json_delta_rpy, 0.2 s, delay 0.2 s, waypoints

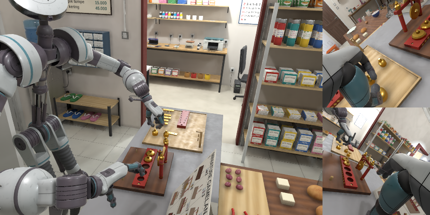R 620 -355 995, 22 43 -87, 37 79 49, 119, tips 21 -14 152, 30 130 154, 6 130 154. L 554 227 925, 5 -2 -100, -96 29 -6, 3, tips 24 -41 134, 27 -75 135, 9 -54 92. Base. Camera 909 -969 1620, -24 88 -41, 96 28 4

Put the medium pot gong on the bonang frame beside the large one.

{"right": {"position": {"x": 0.2, "y": -0.1, "z": -0.7}, "rotation": {"roll": -0.1, "pitch": 0.1, "yaw": 0.0}, "thumb": {"thumb_x": -0.1, "thumb_y": 0.1, "thumb_z": 0.0}, "index": {"index_x": 0.0, "index_y": -0.1, "index_z": 0.0}, "middle": {"middle_x": 0.0, "middle_y": -0.1, "middle_z": 0.0}}, "left": {"position": {"x": -2.7, "y": 17.4, "z": -11.7}, "rotation": {"roll": 0.0, "pitch": 0.0, "yaw": 1.5}, "thumb": {"thumb_x": 0.0, "thumb_y": -0.1, "thumb_z": 0.1}, "index": {"index_x": 0.2, "index_y": 0.9, "index_z": -1.1}, "middle": {"middle_x": 0.0, "middle_y": 0.1, "middle_z": -1.0}}, "base": {"forward": 0.1, "left": -0.2, "turn_left": 0.0}}
